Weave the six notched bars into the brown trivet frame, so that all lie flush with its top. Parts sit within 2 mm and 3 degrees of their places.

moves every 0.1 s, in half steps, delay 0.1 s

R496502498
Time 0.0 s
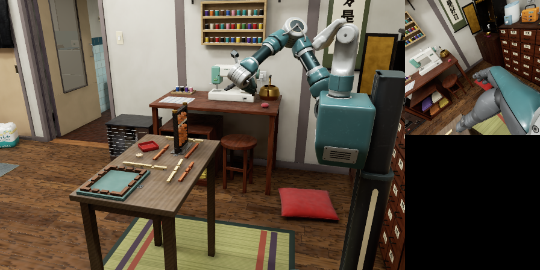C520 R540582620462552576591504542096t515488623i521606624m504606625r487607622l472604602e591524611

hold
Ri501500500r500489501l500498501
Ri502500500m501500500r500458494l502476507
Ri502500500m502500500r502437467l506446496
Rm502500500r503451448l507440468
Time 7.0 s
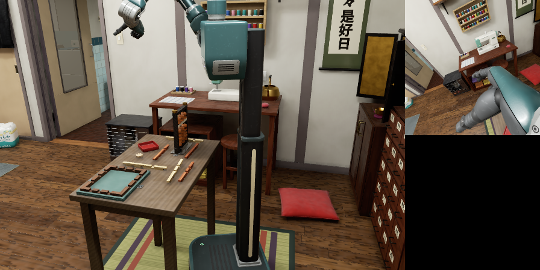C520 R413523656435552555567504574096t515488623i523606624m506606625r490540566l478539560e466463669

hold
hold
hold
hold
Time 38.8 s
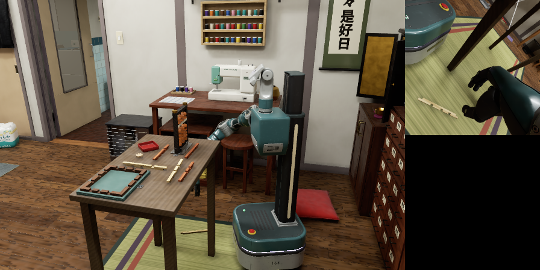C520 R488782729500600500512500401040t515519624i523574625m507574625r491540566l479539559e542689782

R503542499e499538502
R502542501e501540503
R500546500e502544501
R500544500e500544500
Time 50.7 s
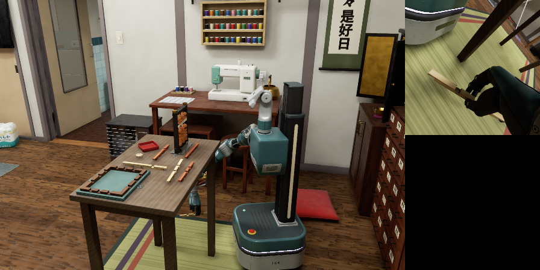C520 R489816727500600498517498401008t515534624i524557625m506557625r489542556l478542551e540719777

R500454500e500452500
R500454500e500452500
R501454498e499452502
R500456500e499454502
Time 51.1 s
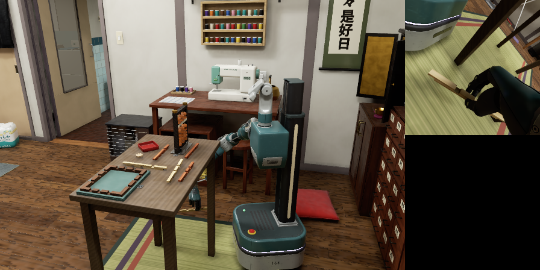C520 R488806727500600498517498401008t515534624i524557625m506557625r489542556l478542551e540709777

R500458500e500456500
R500456500e500454500
R503456499e500454500
R502454501e500454500
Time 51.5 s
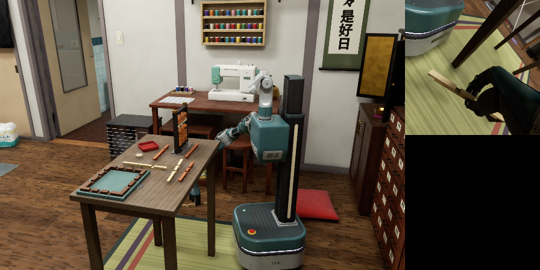C520 R488797727500600498517498401008t515534624i524557625m506557625r489542556l478542551e540700777

R500454500e500454500
R500454500e499452502
R501458498e498456499
R501458498e500456500
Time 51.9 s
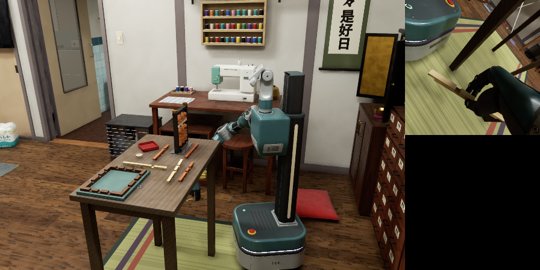C520 R489788727500600498517498401008t515534624i524557625m506557625r489542556l478542551e540690777

R501456498e500456500
R500452500e501452503
R500454500e499454502
R500458500e500456500
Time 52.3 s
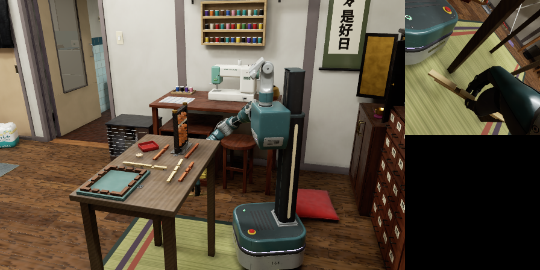C520 R488778727500600498517498401008t515534624i524557625m506557625r489542556l478542551e540681777

R503458499e500456500
R503458499e500454500
R501456498e499454502
R500458500e500456500
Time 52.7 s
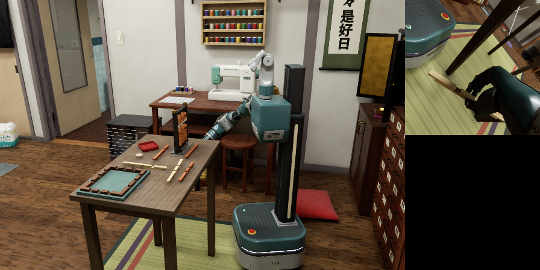C520 R489769727500600498517498401008t515534624i524557625m506557625r489542556l478542551e540672777

R500458500e498456499
R500462500e499458497
R501468498e498462495
R501476498e498472495
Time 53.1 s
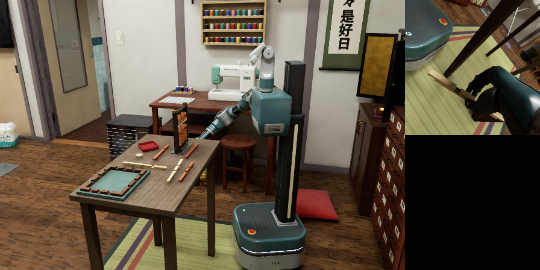C520 R488761727500600498517498401008t515534624i524557625m506557625r489542556l478542551e540663776

R501484498e498480499
hold
hold
hold
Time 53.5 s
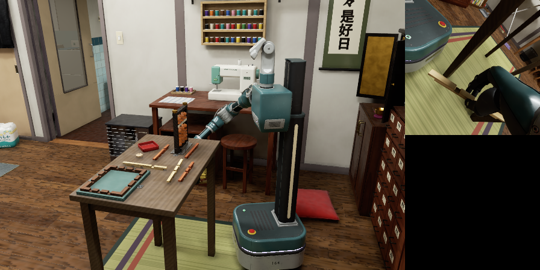C520 R488758727500600498517498401008t515534624i524557625m506557625r489542556l478542551e540661776

hold
R500498500
R500494500
R503486499e502486501
R503478499e500476500
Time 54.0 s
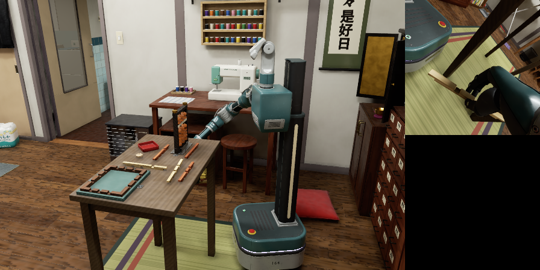C520 R488758727500600498517498401008t515534624i524557625m506557625r489542556l478542551e540660777

R501472498e499470497
R501468498e498466499
R500458500e499458502
R502450501t501509497m500497499r500501500e500452504
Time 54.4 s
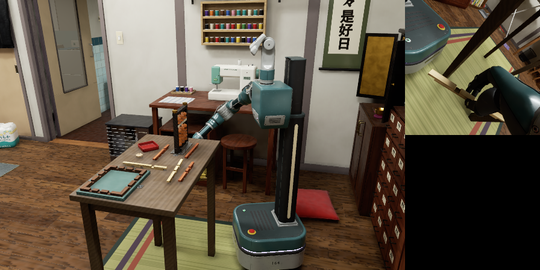C520 R489751727500600498517498401008t515534624i524557625m506557625r489542556l478542551e540653776

R501444498e502448505
R501446498e500448504
R501452498e499452502
R501454498e499454502
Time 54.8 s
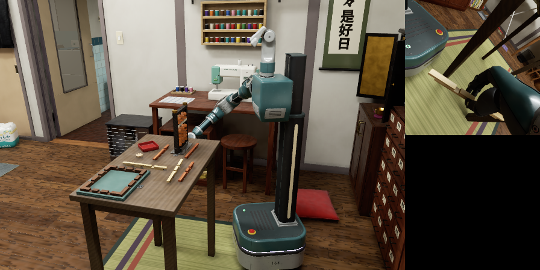C520 R488740727500600498517498401008t515534624i524557625m506557626r490543556l478542551e540642777

R501458498e500458500
R502458501e500458500
R503458499e500456500
R501454498e499454502
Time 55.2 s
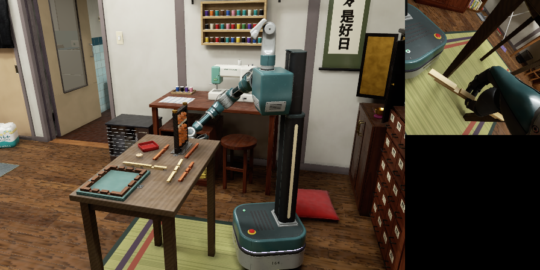C520 R488731727500600498517498401008t515534624i524557625m506557626r490543556l478542551e540634777

R501458498e499456502
R500462500e498460499
R503460499e500458500
R501458498e500456500
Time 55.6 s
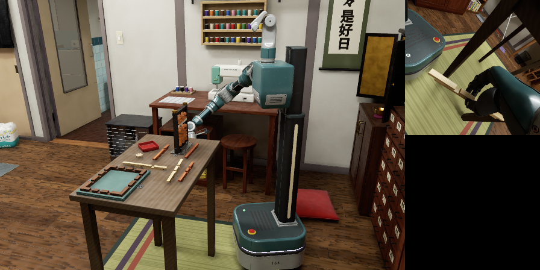C520 R488722727500600498517498401008t515534624i524557625m506557626r490543556l478542551e540625777

R503458499e500456500
R501456498e500454500
R501454498e499452502
R501456498e499454502
